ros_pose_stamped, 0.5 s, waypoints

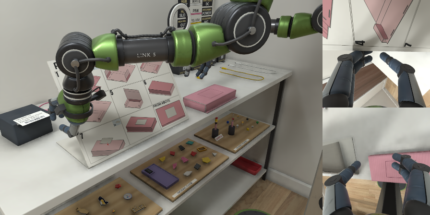R 454 -35 124, 27 23 -94, -7 -96 -25, 72, tips 0 -45 145, 12 44 147, -12 44 147. L 475 549 123, 78 -5 -62, -62 4 -79, 16, tips 0 17 146, 12 -16 147, -12 -16 147. Base. Camera -123 840 429, 60 -69 -40, -76 -65 0
right_pose: {position: {x: 0.4542, y: -0.0353, z: 0.1239}, orientation: {x: -0.982, y: 0.050, z: -0.131, w: 0.123}}
right_gripper: {position: 0.0719}
right_thumb: {thumb_x: 0.0000, thumb_y: -0.0451, thumb_z: 0.1453}
right_index: {index_x: 0.0115, index_y: 0.0441, index_z: 0.1467}
right_middle: {middle_x: -0.0115, middle_y: 0.0437, middle_z: 0.1468}
left_pose: {position: {x: 0.4753, y: 0.5490, z: 0.1230}, orientation: {x: -0.616, y: 0.656, z: -0.316, w: 0.301}}
left_gripper: {position: 0.0156}
left_thumb: {thumb_x: 0.0000, thumb_y: 0.0168, thumb_z: 0.1455}
left_index: {index_x: 0.0115, index_y: -0.0160, index_z: 0.1469}
left_middle: {middle_x: -0.0115, middle_y: -0.0157, middle_z: 0.1471}
base: {forward: 0.0000, left: 0.0000, turn_left: 0.000}

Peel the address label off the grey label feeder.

right_pose: {position: {x: 0.4542, y: -0.0354, z: 0.1239}, orientation: {x: -0.982, y: 0.050, z: -0.131, w: 0.123}}
right_gripper: {position: 0.0717}
right_index: {index_x: 0.0115, index_y: 0.0440, index_z: 0.1468}
right_middle: {middle_x: -0.0115, middle_y: 0.0436, middle_z: 0.1469}
left_pose: {position: {x: 0.4719, y: 0.4948, z: 0.1229}, orientation: {x: -0.615, y: 0.656, z: -0.318, w: 0.301}}
left_gripper: {position: 0.0158}
left_thumb: {thumb_x: 0.0000, thumb_y: 0.0164, thumb_z: 0.1452}
left_index: {index_x: 0.0115, index_y: -0.0159, index_z: 0.1465}
left_middle: {middle_x: -0.0115, middle_y: -0.0157, middle_z: 0.1463}
